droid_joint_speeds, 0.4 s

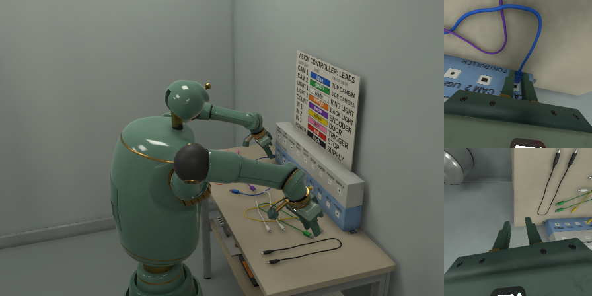R joints 32 132 -29 127 135 -47 10, 409 -429 1017, 41 10 -91, -24 97 0, 31. L joints 98 63 -97 88 94 -66 49, 621 408 855, 43 -1 -90, -1 100 -1, 15. Torso joints 238. Base. Camera -135 -1414 1766, 25 88 -40, 96 -28 -3

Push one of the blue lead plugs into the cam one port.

[0.00, 0.00, 0.00, 0.00, 0.00, 0.00, 0.00, 0.72, 0.01, -0.02, -0.01, 0.01, -0.06, -0.03, 0.08, 1.00, 0.000, 0.000, 0.000, 0.000]
